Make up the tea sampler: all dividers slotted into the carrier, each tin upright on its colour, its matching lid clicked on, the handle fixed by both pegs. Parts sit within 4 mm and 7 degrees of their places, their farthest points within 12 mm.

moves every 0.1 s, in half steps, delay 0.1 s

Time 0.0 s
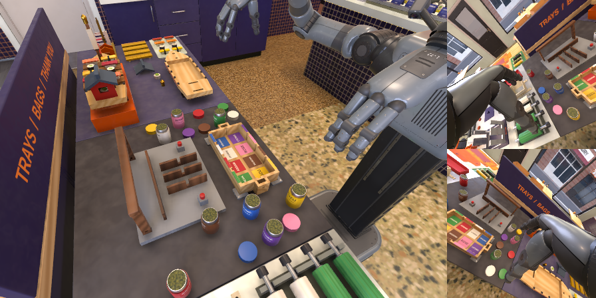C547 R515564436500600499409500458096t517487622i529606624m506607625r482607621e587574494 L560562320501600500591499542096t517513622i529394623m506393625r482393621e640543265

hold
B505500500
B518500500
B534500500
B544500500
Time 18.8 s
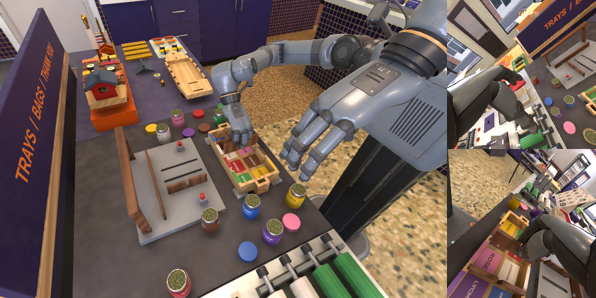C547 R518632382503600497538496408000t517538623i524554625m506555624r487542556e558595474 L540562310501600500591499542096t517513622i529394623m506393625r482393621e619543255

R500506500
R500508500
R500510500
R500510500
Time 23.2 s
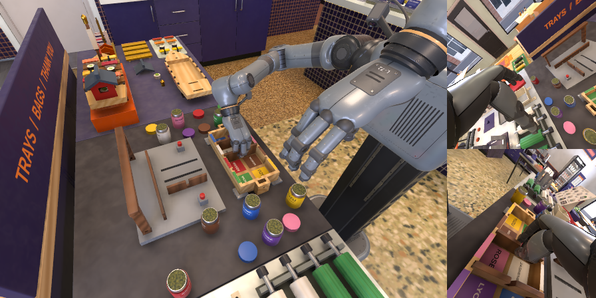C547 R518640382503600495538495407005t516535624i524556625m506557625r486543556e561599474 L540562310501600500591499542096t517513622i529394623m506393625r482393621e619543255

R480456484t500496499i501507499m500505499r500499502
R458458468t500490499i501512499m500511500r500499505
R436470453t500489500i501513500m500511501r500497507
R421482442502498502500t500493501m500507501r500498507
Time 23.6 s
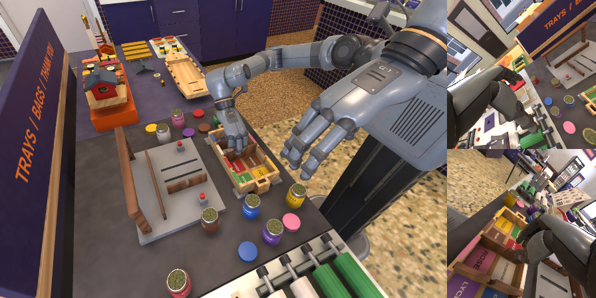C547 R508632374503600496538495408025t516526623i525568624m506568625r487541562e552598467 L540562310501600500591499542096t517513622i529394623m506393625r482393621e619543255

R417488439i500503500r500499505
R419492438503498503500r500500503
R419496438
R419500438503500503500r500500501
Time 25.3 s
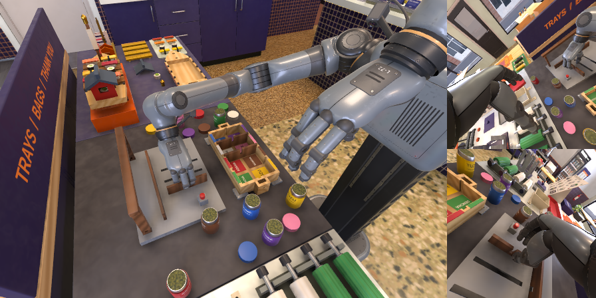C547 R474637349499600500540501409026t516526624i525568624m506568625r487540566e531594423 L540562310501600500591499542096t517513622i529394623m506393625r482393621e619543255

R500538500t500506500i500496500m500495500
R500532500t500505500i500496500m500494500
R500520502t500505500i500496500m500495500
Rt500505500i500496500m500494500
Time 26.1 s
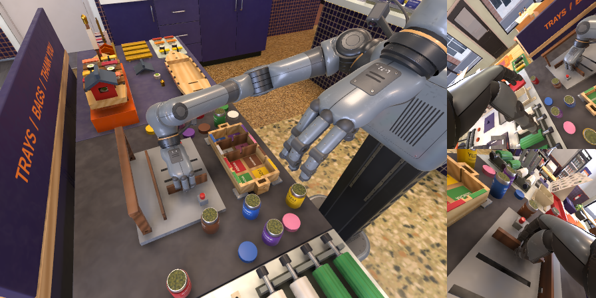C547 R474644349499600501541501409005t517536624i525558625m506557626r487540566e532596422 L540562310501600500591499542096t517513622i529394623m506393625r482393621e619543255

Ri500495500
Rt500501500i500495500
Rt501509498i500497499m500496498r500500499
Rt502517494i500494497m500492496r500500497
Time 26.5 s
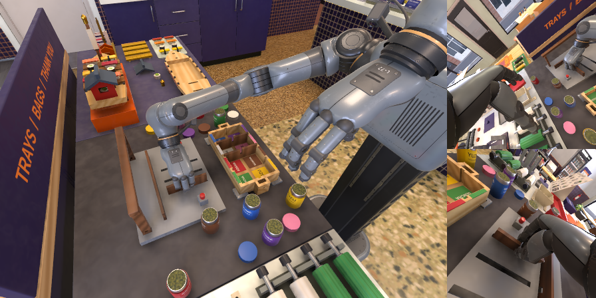C547 R474644349499600501540501409004t517535624i524555625m506557625r487540566e532596422 L540562310501600500591499542096t517513622i529394623m506393625r482393621e619543255

R500496500t503525490i499490495m500489495
R500482500i499489495m500489495r500500497
R504464501t502519493i499490496m500490496r500500497
R522448507t501516494i499491497m500491496r500500497
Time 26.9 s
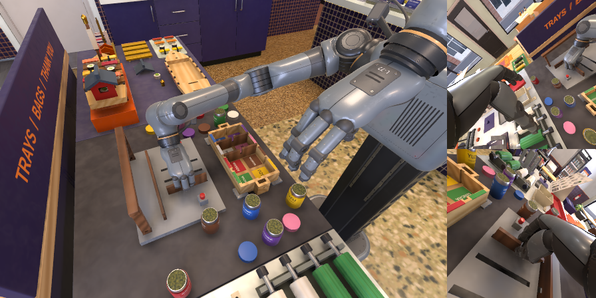C547 R474640349499600501541501409001t517538623i524556624m506556624r487540563e531596423 L540562310501600500591499542096t517513622i529394623m506393625r482393621e619543255

R542442515r500500497e504494554
R565448525t502517493i499491496r500500497
R585458532500500498500t502520492i499489496m500490495
R598468536t502522491i499488495m500488494r500501498
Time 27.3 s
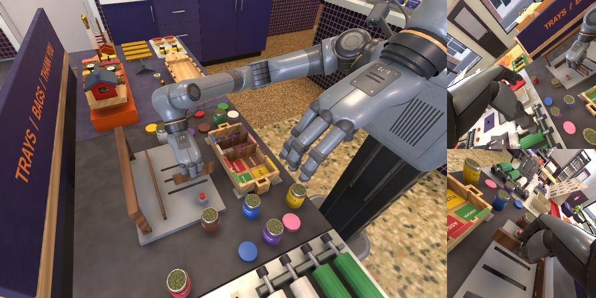C547 R485630353499600500540501408001t517538623i524555624m506556624r487540559e534596438 L540562310501600500591499542096t517513622i529394623m506393625r482393621e619543255

R600476535t503523490r500501498
R600484535
R602490535r500501499
R598498536
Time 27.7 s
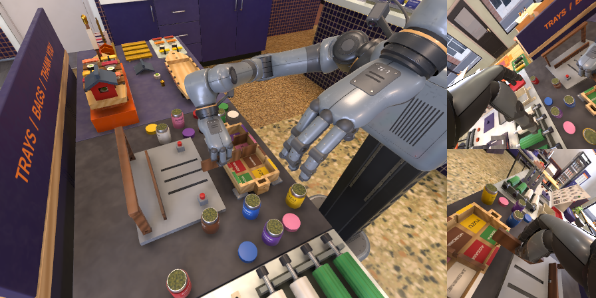C547 R509625362500600500540500408000t517538623i524555625m506555624r487541557e543598455 L540562310501600500591499542096t517513622i529394623m506393625r482393621e619543255

R589508531
R564520523e534496544
R538528512
R517524504t502520492i499489495m500489494r500501499
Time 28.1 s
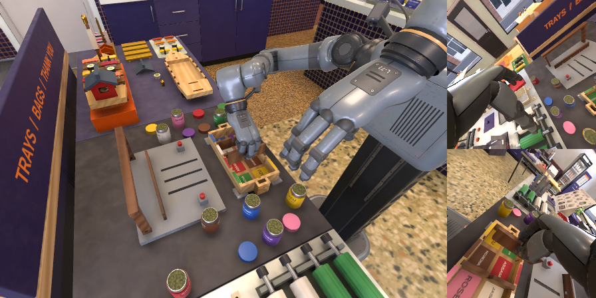C547 R523628367500600499540499408000t517538623i524555625m506555624r487542557e551598466 L540561311501600500591499542096t517513622i529394623m506393625r482393621e619543255

R507514503500498498500t501516494i499492496m500492495
R502506502
Rt501516494m500492496
Rm500491496
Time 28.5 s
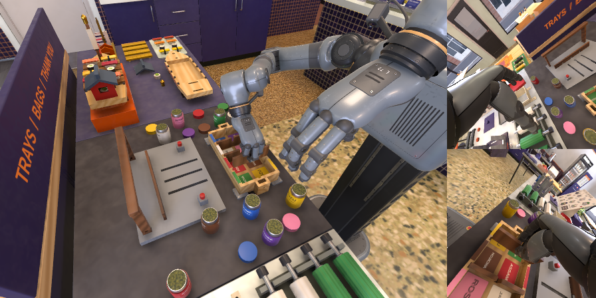C547 R525630367501600499541499409001t517538623i524556624m506556624r486543556e552598466 L540562310501600500591499542096t517513622i529394623m506393625r482393621e619543255

hold
hold
R502506500497500503500
R502512502493500504500
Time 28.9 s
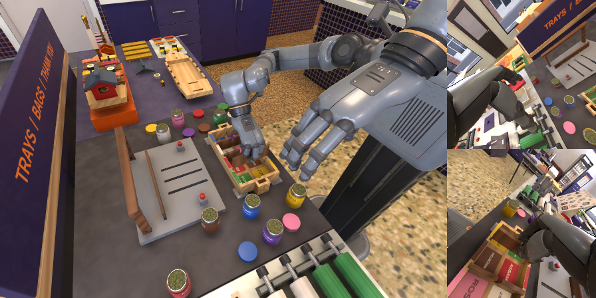C547 R525631367501600499541499409001t517538623i524556624m506556624r486543556e552599466 L540562310501600500591499542096t517513622i529394623m506393625r482393621e619543255

R502512502
R502508500
R500508500
R500510500
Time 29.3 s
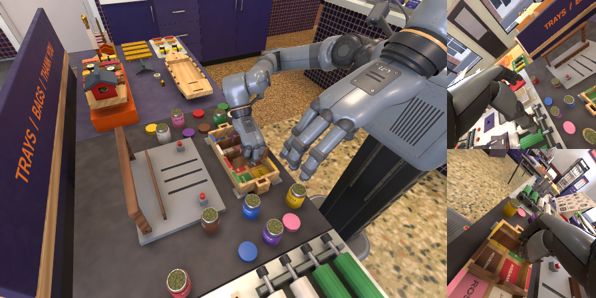C547 R525633367499600496541497409001t517538623i524556624m506556624r486543556e554600467 L540562310501600500591499542096t517513622i529394623m506393625r482393621e619543255

R500508500
R500508500t501517494i499490497
Rt502519493i499489496m500489495
Rt502521491i499488495m500488494
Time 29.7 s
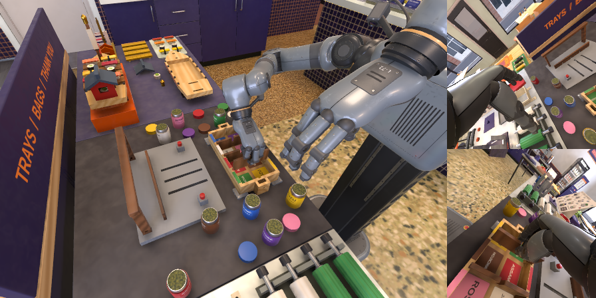C547 R526634367499600496541497409001t517538623i524556624m506556624r486543556e554600467 L540561311501600500591499542096t517513622i529394623m506393625r482393621e619543255

Rt502523490i499488495
Rm500488494
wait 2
R496506499501502494500
R494506499502502489500
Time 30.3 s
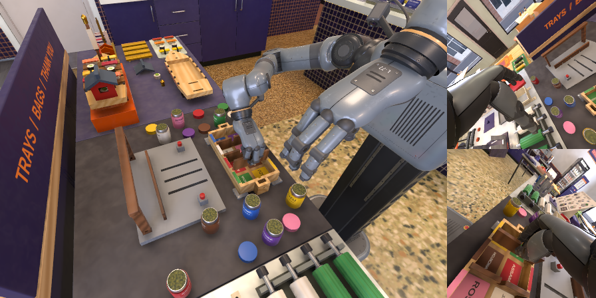C547 R526634367500600496541496409000t517539623i524555624m506555624r486543556e554600467 L540562310501600500591499542096t517513622i529394623m506393625r482393621e619543255

hold
hold
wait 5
R496500499
R496494499
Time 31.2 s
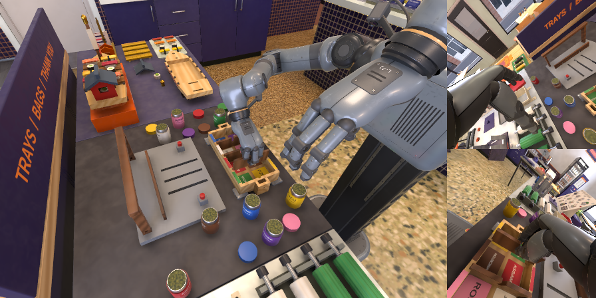C547 R526635367504600496540495409000t517539623i524555624m506555624r486543556e553600467 L540561311501600500591499542096t517513622i529394623m506393625r482393621e619543255

R494494499
R494494499500502500500t501520492i499489495m500489495
R496498499t502522490i499488494m500488494
R500500500500502498500t501520492i499489496m500489495
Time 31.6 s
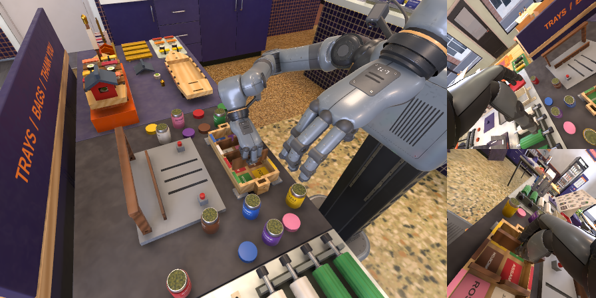C547 R524634367504600497539495408000t517538623i524555624m506556624r486543556e553600466 L540562310501600500591499542096t517513622i529394623m506393625r482393621e619543255

R500504500503500493500t501515494i499492497m500491496
R500506498504500491500
hold
R500502502t501517494i499491497
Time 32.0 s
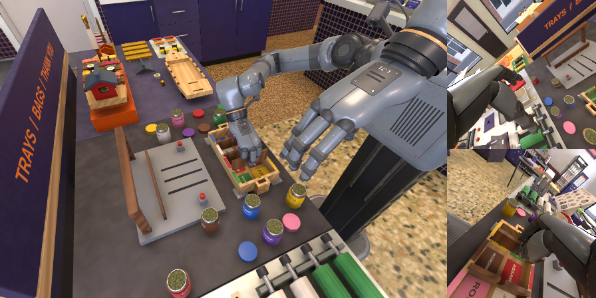C547 R524634367508600498539495408001t517538623i524555624m506556624r486543556e552600465 L540562310501600500591499542096t517513622i529394623m506393625r482393621e619543255

Rt502519493i499490496m500490495
Rt501518493
Rt502519493
Rt502522491i499489495m500489494
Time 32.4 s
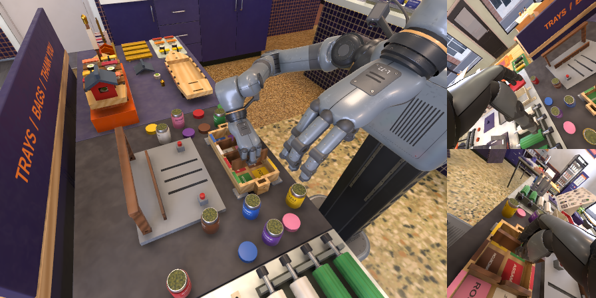C547 R524634367508600498539495408000t516538623i524555624m506555624r486543556e552600465 L540562310501600500591499542096t517513622i529394623m506393625r482393621e619543255

Rt502523490i499488495m500488494
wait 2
R504506501501498504500
R506510501502498508500
hold
R502504502
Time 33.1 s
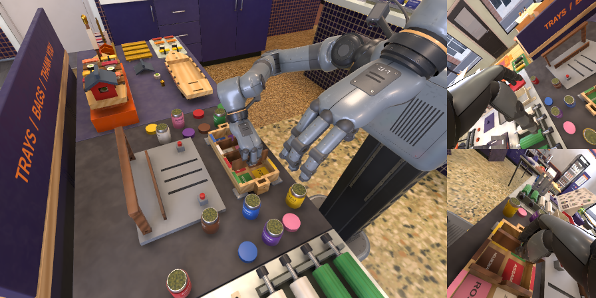C547 R525635367504600499540497408000t516538623i524555624m506555624r486543556e553600466 L540562310501600500591499542096t517513622i529394623m506393625r482393621e619543255

hold
hold
hold
hold
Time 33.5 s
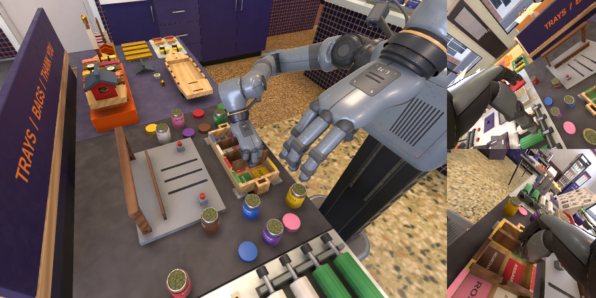C547 R525636367504600499540497408000t516538623i524555624m506555624r486543556e553600466 L540562310501600500591499542096t517513622i529394623m506393625r482393621e619543255

hold
R500512500500500502500t505532484i499483492m500483491r500500501
R500524502498500502500t505535482i498481491m500482490
R500532502498500502500t505535481
R500534502
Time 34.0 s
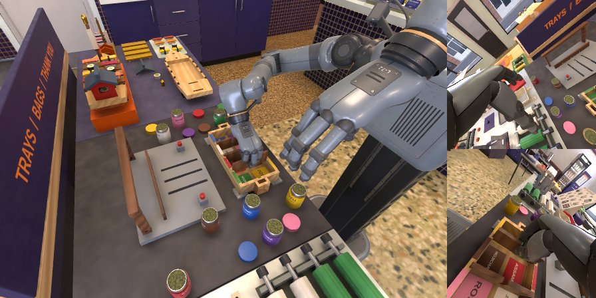C547 R525638367503600498540497408000t516539623i524555624m506555624r486543557e554602466 L540562310501600500591499542096t517513622i529394623m506393625r482393621e619543255

R500530500m500481489
R500524500i498481490
hold
R500508502
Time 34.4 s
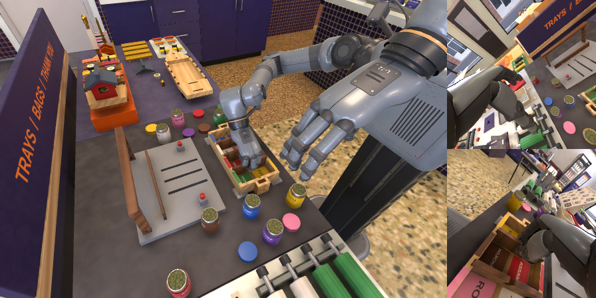C547 R525643367503600498540497408000t516539623i524555624m506555624r486543557e555603466 L540562310501600500591499542096t517513622i529394623m506393625r482393621e619543255

hold
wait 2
R500502500t502518492i499490496m500490495
R500500500t500499500i500499500m500499500
R500498500500500500500i500501500m500501500
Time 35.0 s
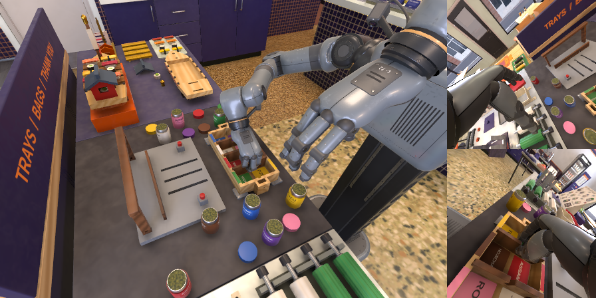C547 R525643367503600498540497408000t516539623i524555624m506555624r486543557e555603466 L540562310501600500591499542096t517513622i529394623m506393625r482393621e619543255

R500496500t500499500i500502500m500502500
R500480500i500502500m500502500
R498460500t500499500i500502500m500502500
R484450500500502500500t500492500i501509500m500509500r500499504
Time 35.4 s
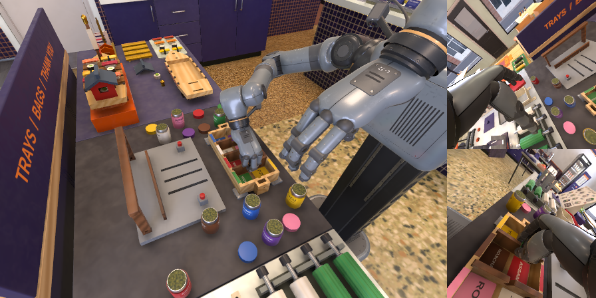C547 R525640367503600498540497408005t516536623i524558624m506558624r486543557e554601466 L540562310501600500591499542096t517513622i529394623m506393625r482393621e619543255

R469452497498508500500t500487500i501511500m500512500r500499505
R460466497498520500500t500490500m500509500r500499505
R458482495496530501500r500499505
R454490496497534503500r500499504
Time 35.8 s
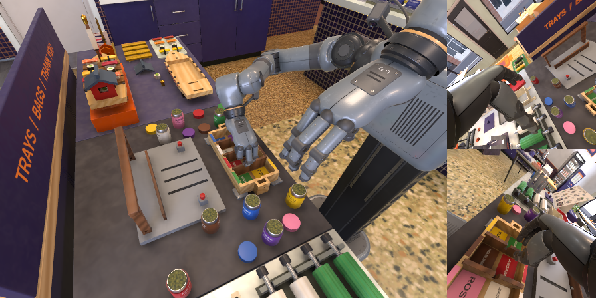C547 R518632366502600497530496405027t516525623i525568624m506569624r487542562e552599466 L540562310501600500591499542096t517513622i529394623m506393625r482393621e619543255

R448494495497536503500r500499504
R441496495497536503500
R437498493496536501500
R437498493497536503500
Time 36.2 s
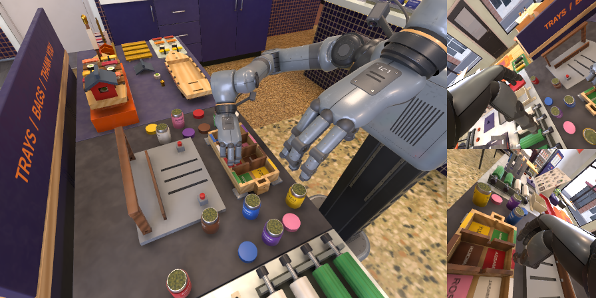C547 R506630365499600494503494400028t516524623i526569624m506569624r487541566e551600465 L540562310501600500591499542096t517513622i529394623m506393625r482393621e619543255

R437500493497538503500
R438498495497538503500
R438498495497536503500
R437498493497536503500
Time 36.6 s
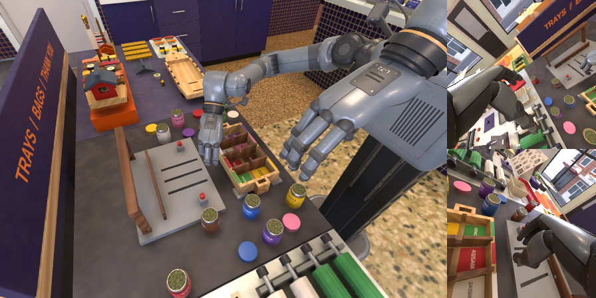C547 R492630364496600492475492403028t516524623i526569624m506569624r487541567e549601462 L540562310501600500591499542096t517513622i529394623m506393625r482393621e619543255

R437498493495536503500
R437498493497536503500
R437500493497536503500
R437498493497538503500
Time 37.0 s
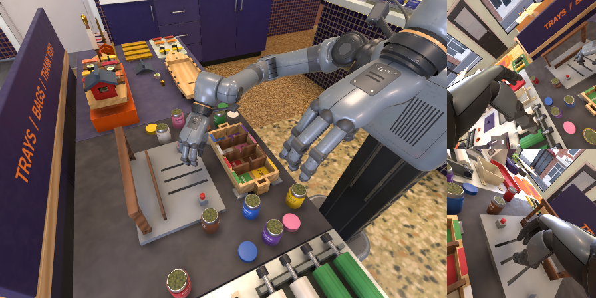C547 R478629362493599491451489414028t516524623i526569624m506569624r487541567e546603456 L540562310501600500591499542096t517513622i529394623m506393625r482393621e619543255

R439498495497538503500
R439498495497536505500
R439500493497536503500
R443504494497536503500
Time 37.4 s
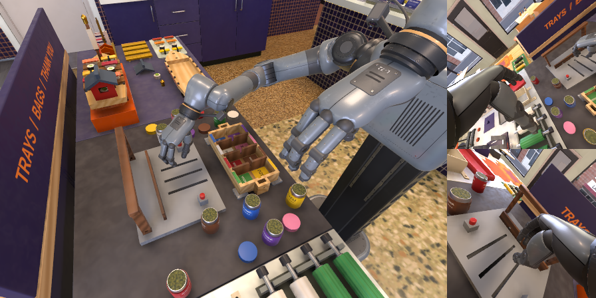C547 R464629361489599490429485431028t516524623i526569624m506569624r487541567e543605448 L540562310501600500591499542096t517513622i529394623m506393625r482393621e619543255

R447508493498536502500
R447514491498530502500
R446518489498520502500
R454524488498510502500
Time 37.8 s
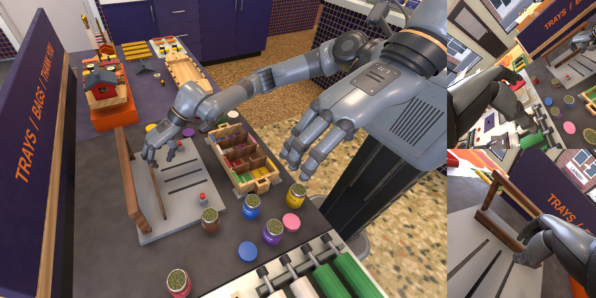C547 R452631359486599491415484450028t516524623i526569624m506569624r487541567e540606438 L540562310501600500591499542096t517513622i529394623m506393625r482393621e619543255

R465524489
R478518495
R489510498
R496504499500502500500
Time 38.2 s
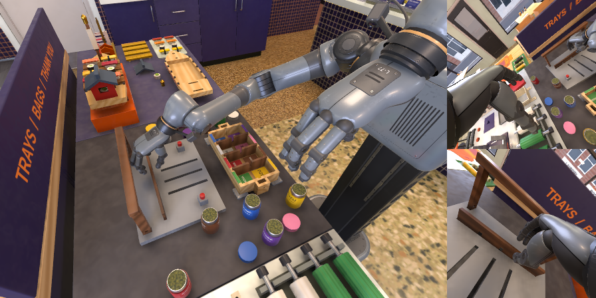C547 R445636357485599492414483452028t516524623i526569624m506569624r487541567e538606434 L540562310501600500591499542096t517513622i529394623m506393625r482393621e619543255

hold
R502500500500500500500
hold
hold
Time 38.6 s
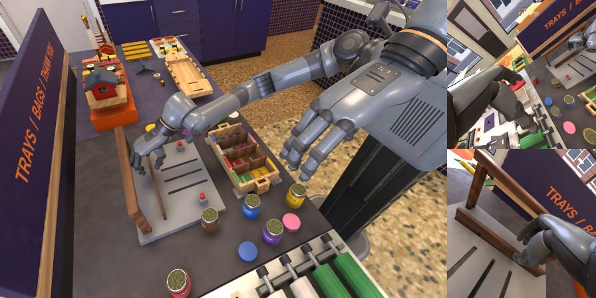C547 R445636356485599492413483453028t516524623i526569624m506569624r487541567e538606433 L540562310501600500591499542096t517513622i529394623m506393625r482393621e619543255

hold
R500514498500498500500t501504500i500496500m500495500
R499528496500496502500
R500532498t500504500i500496500m500495500
R500528500t500503500i500496500m500495500
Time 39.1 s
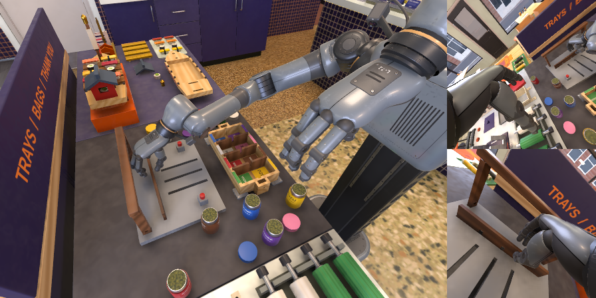C547 R445641356484598492414482451020t517528623i525565624m506564624r487541567e539608433 L540562310501600500591499542096t517513622i529394623m506393625r482393621e619543255

R502518500t500503500i500496500m500495500
Rt500503500i500496500m500495500
Rt500503500i500496500m500495500
Rt500503500i500496500m500495500
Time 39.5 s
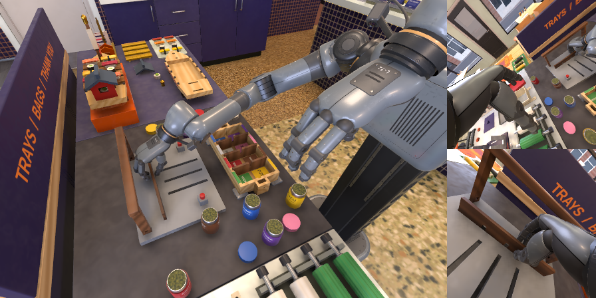C547 R445643356484598491414482451013t517531623i525561624m506559625r487541567e540609433 L540562310501600500591499542096t517513622i529394623m506393625r482393621e619543255

Rt500504500i500496500m500495500
Ri500495500m500495500
Rt500504500i500495500m500498500
Rt500499500i500495500m500500499
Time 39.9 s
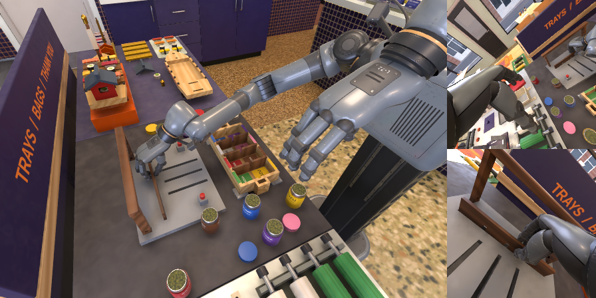C547 R445643356484598491414482451005t517533624i524556625m506554625r487541567e540609433 L540562310501600500591499542096t517513622i529394623m506393625r482393621e619543255

Rt501507498i500497499m500496498
Rt502520493i499491496m500489495r500500498
R500498500t504533486i499486493m500484492r500500497
R500486500t505535483i499484492m500484490
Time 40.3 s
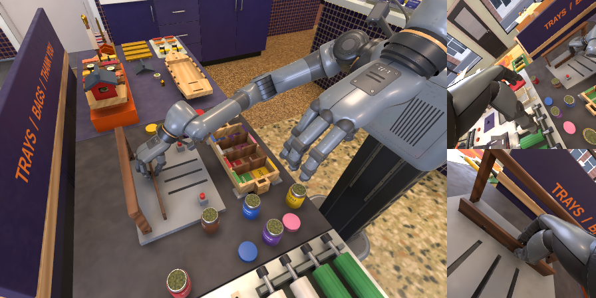C547 R445643356484598492414482451002t517535623i524554624m506553624r487541565e540609433 L540562310501600500591499542096t517513622i529394623m506393625r482393621e619543255

R500470500i499483492m500483490r500500497
R500464500r500500497
R500464500
R500478500r500500497
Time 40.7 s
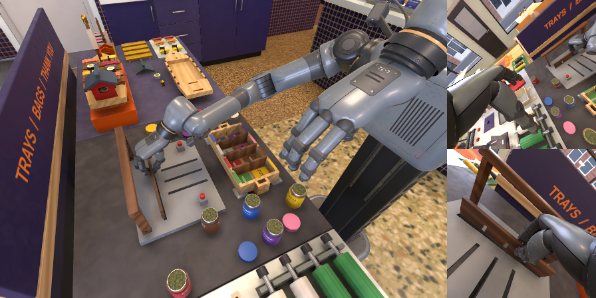C547 R445636356484598492414482451001t517536623i524555624m506553624r487541561e538607433 L540562310501600500591499542096t517513622i529394623m506393625r482393621e619543255

hold
hold
Rr500501497 B499500500
B490500500
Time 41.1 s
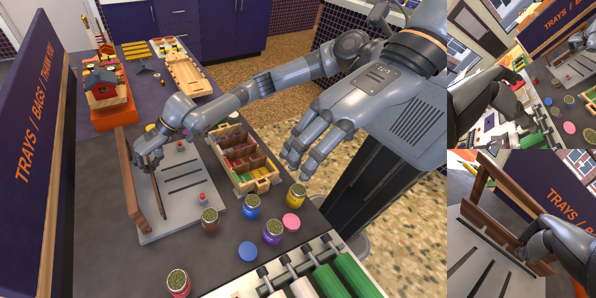C547 R445636356484598492414482451001t517536623i524555624m506553624r487541559e538606433 L540562310501600500591499542096t517513622i529394623m506393625r482393621e619543255

B476500500
B465500500
Rr500501499 B463500500
B472500500
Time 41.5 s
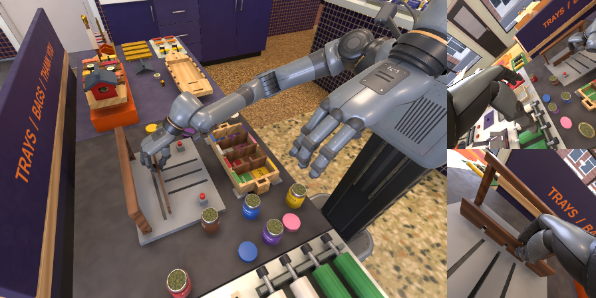C547 R457635362484598492414482451001t517536623i524555624m506553624r487542557e550606439 L552561316501600500591499542096t517513622i529394623m506393625r482393621e631543260

B487500500
hold
hold
hold
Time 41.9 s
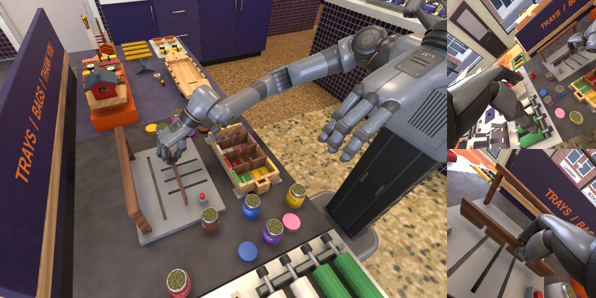C547 R459636363485598492414483451001t517536623i524555624m506553624r486543556e553607440 L554562317501600500591499543096t517513622i529394623m506393625r482393621e634543262

hold
hold
hold
hold
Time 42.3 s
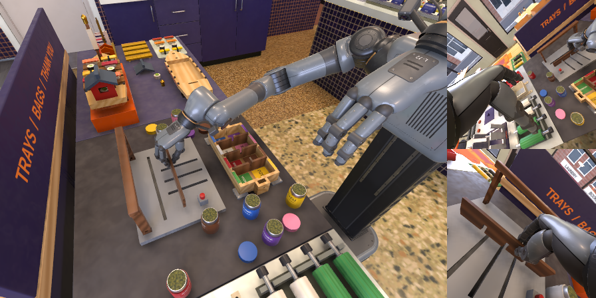C547 R460635363484598491415482451001t517536623i524555624m506553624r486543556e553606440 L556561318501600500591499542096t517513622i529394623m506393625r482393621e634543262

hold
hold
R518474508
R536452516
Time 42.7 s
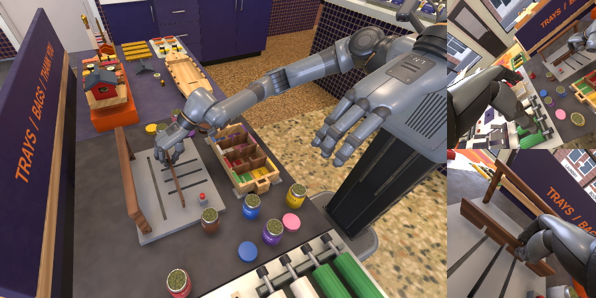C547 R461634363484598492414482451001t517536623i524555624m506553624r486543556e553606441 L555562317501600500591499542096t517513622i529394623m506393625r482393621e634543262

R559444526
R577448534
R591454539
R595464542
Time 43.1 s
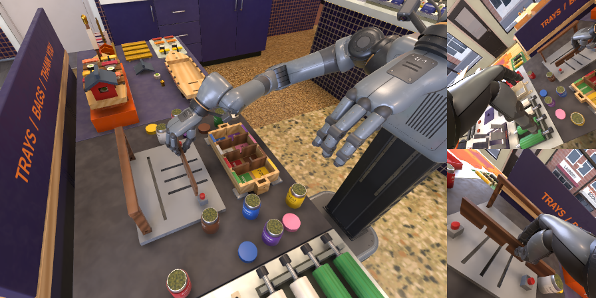C547 R473624369484598491414482452001t517536623i524555624m506553624r486543556e559607454 L555562317501600500591499542096t517513622i529394623m506393625r482393621e634543262

R597472542
R599480541
R599488541e552498566
R599496541
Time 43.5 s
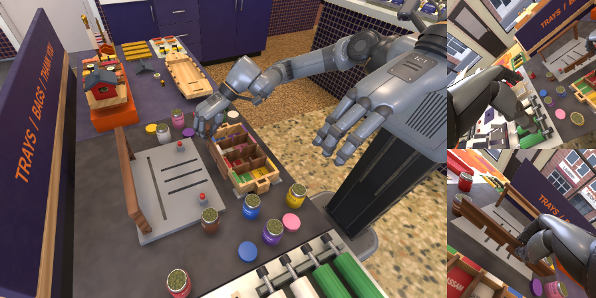C547 R497618380484598491414481452001t517536623i524555624m506553624r486543556e569608469 L555562317501600500591499542096t517513622i529394623m506393625r482393621e634543262

R595510540
R582526535502500498500
R554536523
R527538512
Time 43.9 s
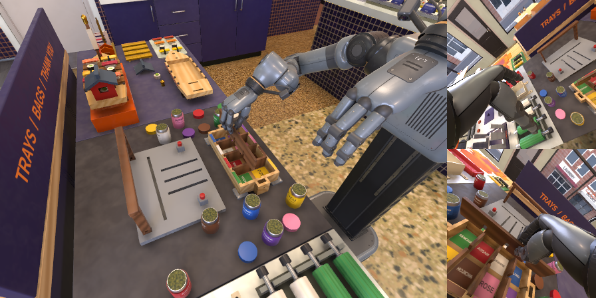C547 R513621387484598491414482452001t517536623i524555624m506553624r486543556e583610479 L555561317501600500591499542096t517513622i529394623m506393625r482393621e634543262

R511530506
R504518501
R502506500
hold
